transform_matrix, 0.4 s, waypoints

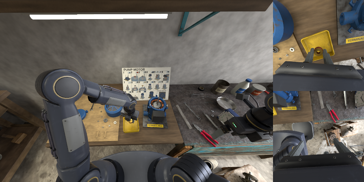R 173 -380 1172, 0 0 -100, 0 -100 0, 104. L 368 29 936, -1 0 -100, -34 -94 0, 31. Base. Camera 52 -4 1575, 69 -2 -73, -3 -100 0
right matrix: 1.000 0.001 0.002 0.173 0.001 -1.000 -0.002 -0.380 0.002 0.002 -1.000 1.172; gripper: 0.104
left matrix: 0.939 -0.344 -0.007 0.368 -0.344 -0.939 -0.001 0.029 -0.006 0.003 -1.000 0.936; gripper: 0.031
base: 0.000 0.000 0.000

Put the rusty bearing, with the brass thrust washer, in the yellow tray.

left matrix: 0.939 -0.344 -0.004 0.368 -0.344 -0.939 -0.002 0.029 -0.002 0.004 -1.000 0.919; gripper: 0.000
